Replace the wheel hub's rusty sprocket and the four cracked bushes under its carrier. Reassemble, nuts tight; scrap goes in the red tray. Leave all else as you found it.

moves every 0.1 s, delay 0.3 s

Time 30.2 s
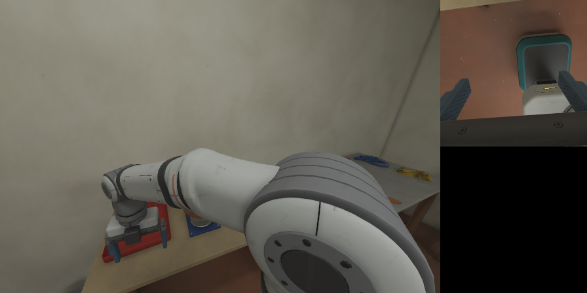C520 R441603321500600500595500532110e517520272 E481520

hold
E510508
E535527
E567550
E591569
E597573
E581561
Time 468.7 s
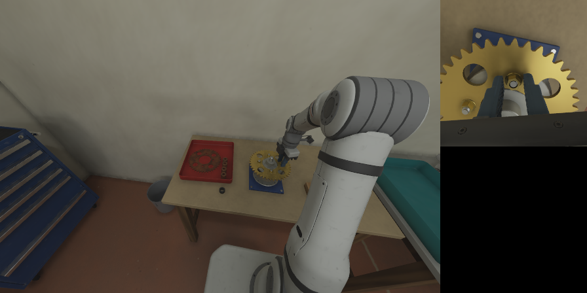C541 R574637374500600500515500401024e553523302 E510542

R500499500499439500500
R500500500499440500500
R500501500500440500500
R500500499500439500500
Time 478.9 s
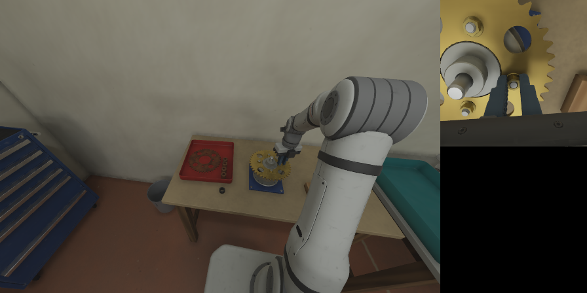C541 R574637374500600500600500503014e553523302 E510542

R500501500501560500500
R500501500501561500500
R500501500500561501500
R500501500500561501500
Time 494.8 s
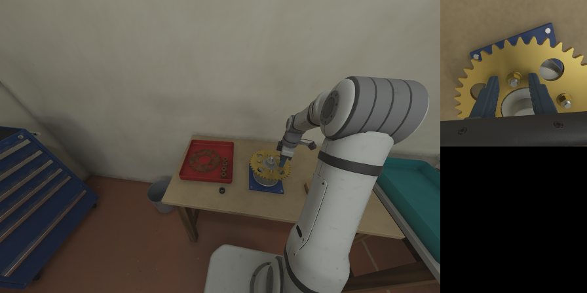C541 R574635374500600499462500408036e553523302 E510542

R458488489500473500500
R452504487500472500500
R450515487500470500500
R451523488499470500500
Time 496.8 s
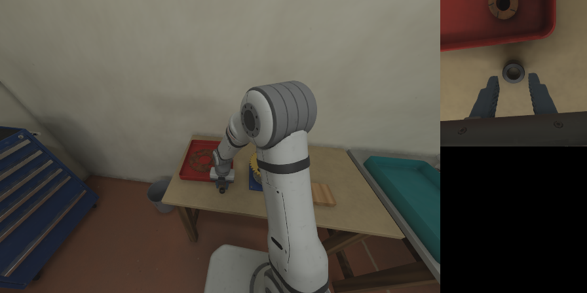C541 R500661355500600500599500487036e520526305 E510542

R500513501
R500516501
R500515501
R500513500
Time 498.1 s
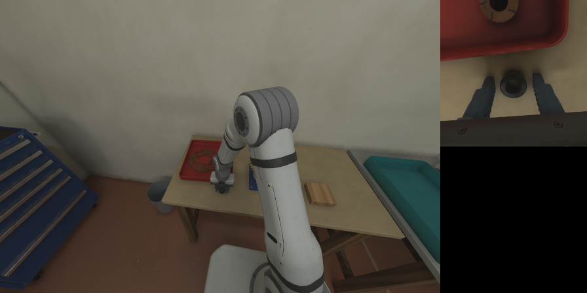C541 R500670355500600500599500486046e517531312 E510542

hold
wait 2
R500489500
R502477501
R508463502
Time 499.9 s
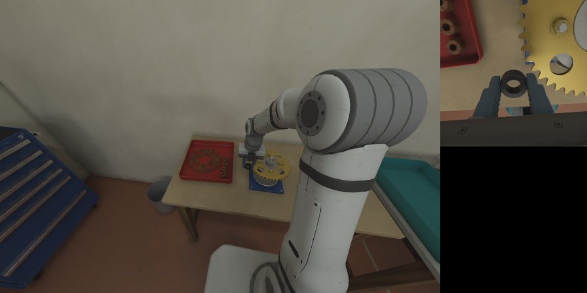C541 R530633366499600500599501486031e538518292 E510542

R539487513
R527498509
R514507505
R505508502
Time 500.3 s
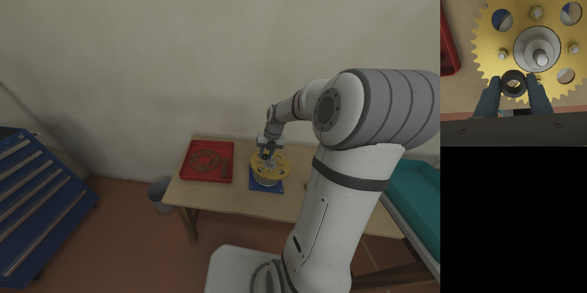C541 R551624372499600500599501486031e544518293 E510542

hold
hold
hold
R500504500
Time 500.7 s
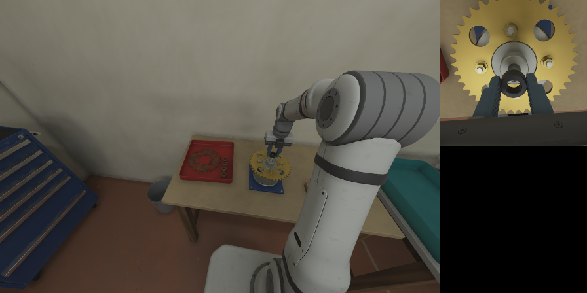C541 R561624376500600500599500486031e547520296 E510542

R500508500
R500510500
R500510500
R500510500
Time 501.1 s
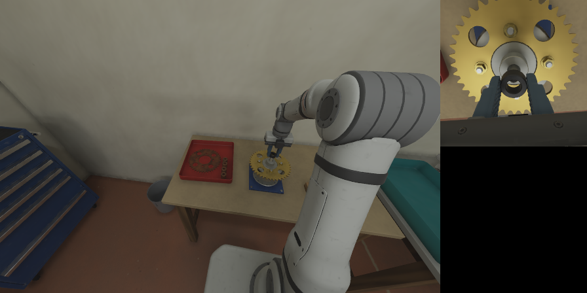C541 R561624376500600500599500486031e547520296 E510542

R500509500
hold
hold
hold
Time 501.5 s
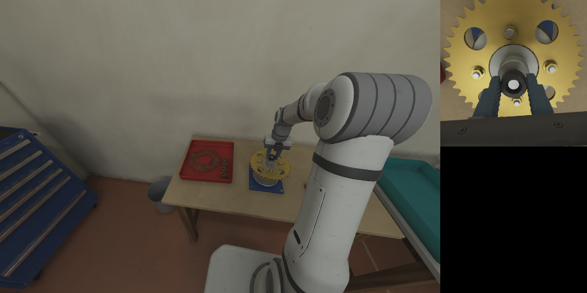C541 R561628376500600500599500486031e547521298 E510542

R500501500
R500503500
R500504500
R500503500
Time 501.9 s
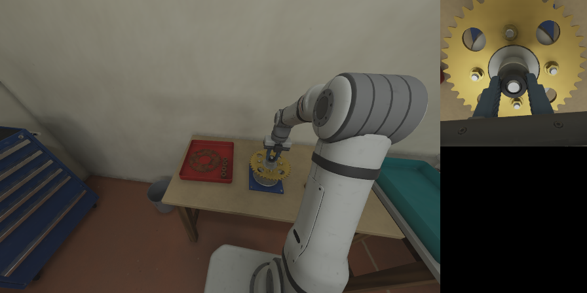C541 R561630376500600500599500486031e547521299 E510542

R500503499
R500504499
R500500500
hold
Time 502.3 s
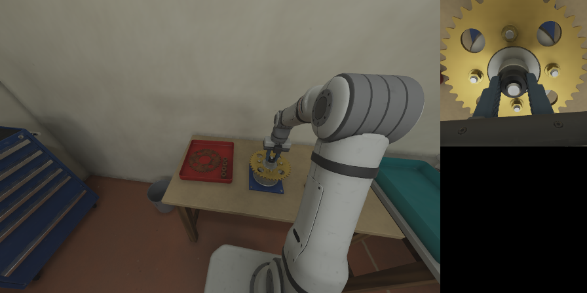C541 R561632376500600500599500486031e547521300 E510542

hold
hold
hold
hold
R500500499500500500515
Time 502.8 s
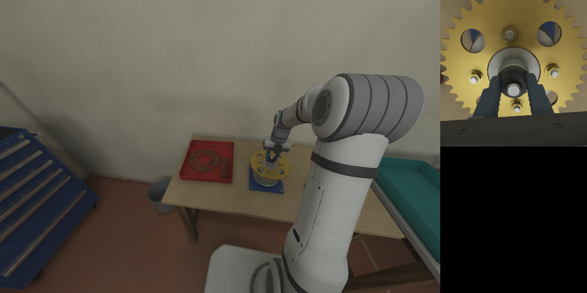C541 R561632376500600500599500486031e547521300 E510542

hold
hold
hold
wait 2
R500488500
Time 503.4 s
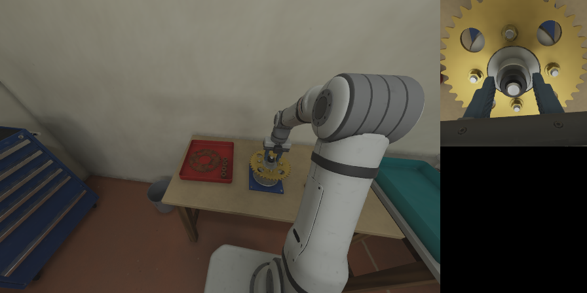C541 R561632376500600500599500486046e547521300 E510542

R499475498
R498463490
R497457482
R496459472
R494467465
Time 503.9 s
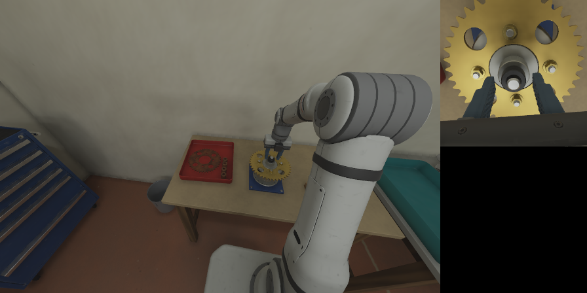C541 R561627375500600500599500486046e547520297 E510542

R494478469
R496486478
R498494489
hold
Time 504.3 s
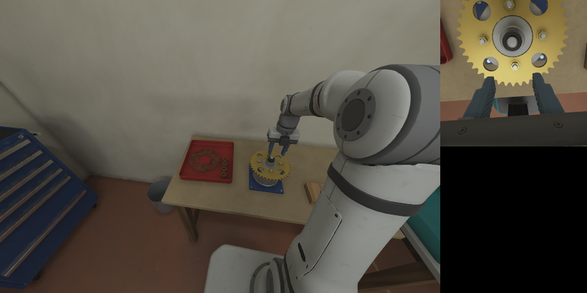C541 R559612367500600501599500486046e544514281 E510542

R500500500
hold
hold
hold
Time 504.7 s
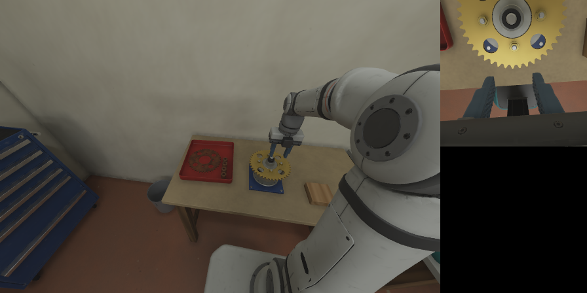C541 R558607359500600501599500486046e543513274 E510542

hold
hold
hold
hold
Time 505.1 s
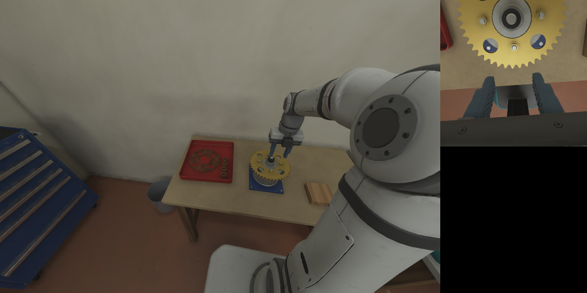C541 R558607359500600500599500486046e543513274 E510542

hold
hold
hold
hold
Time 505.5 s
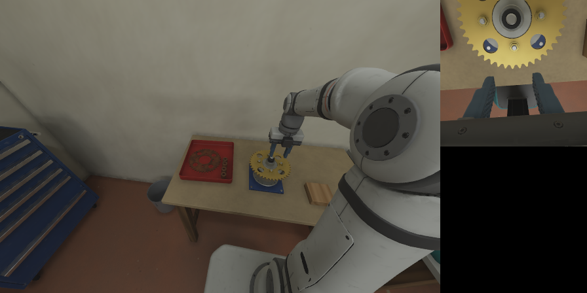C541 R558607359500600500599500486046e543513274 E510542

done
